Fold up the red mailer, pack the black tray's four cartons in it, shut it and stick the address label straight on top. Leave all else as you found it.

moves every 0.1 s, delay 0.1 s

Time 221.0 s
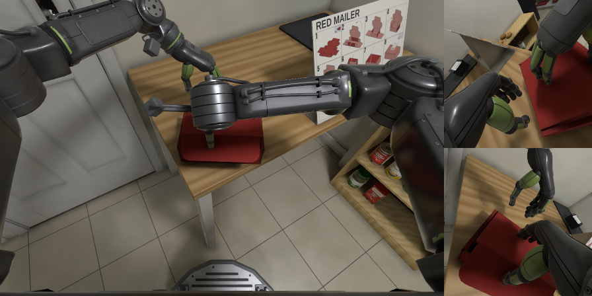C554 R494605338500600507503493600081t515501626i521595626m504600625r487599622l472598606e571555313 L485602370500600493400499491039t515480624i521426625m504425625r487425622l473423610e423547311 E500554

Rt500492498
Rt499492498
Rt500497500
hold
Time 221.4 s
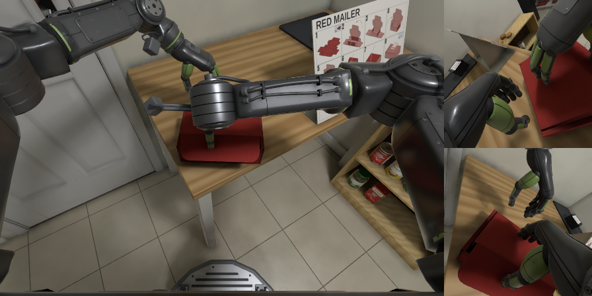C554 R494604338500600507503493600088t515495624i521598625m504599625r487599622l472598606e570554313 L485602370500600493400499491039t515480624i521426625m504426625r487425622l473423610e423546311 E500554

Rt500501500
Rt500501500
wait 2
R500496491508500499500t500498500i500502500m500502500r500502500l500503499 L512503502500498500500t500499500i500501500r500501500l500501500
R499493483516500499500t500496500i500504500m500504500r500504500l500504498 L524508506500496500500t500494500i500503500m500501500l500502500
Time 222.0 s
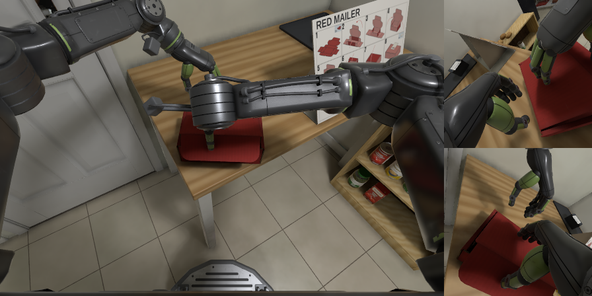C554 R494604338500600509503491600089t515495624i521598625m504599625r487599622l472598606e570554313 L486602370500600493400499491039t515480624i521426625m504426625r487426622l473423610e423546311 E500554

R499494481519500500500i500504500 L525515506500495501500t500497500i500501500r500501500
R500498482519501499500t500496499i500504499m500505500r500505500l500504498 L518522505500495501500t500492498i500504499m500503499
R499506482518501499500e478505502 L510527502t500502500i500499500m500501500
R499514484517500499500t500497499i500502499m500503500e480508502 L503527499
